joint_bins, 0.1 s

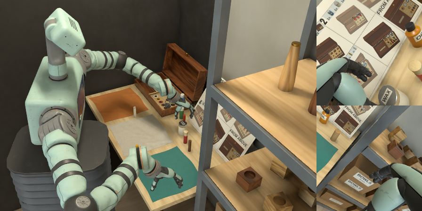R joints 34 81 -44 136 64 -73 81, 400 -259 202, 0 0 -100, 99 17 0, 81, tips 13 -10 103, 18 89 104, 3 90 105. L joints 43 58 -53 98 53 -70 80, 535 276 105, 0 0 -100, -100 -9 0, 63, tips 13 -2 105, 18 -77 106, 3 -77 105. Torso joints 295. Base. Camera 313 -1149 1218, 5 81 -59, 100 -6 0

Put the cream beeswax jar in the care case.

128 128 128 128 128 128 128 255 128 128 128 128 128 128 128 128 128 126 124 127 123 123 132 127 198 128 128 128 128 128 128 128 128 128 128 128 128 128
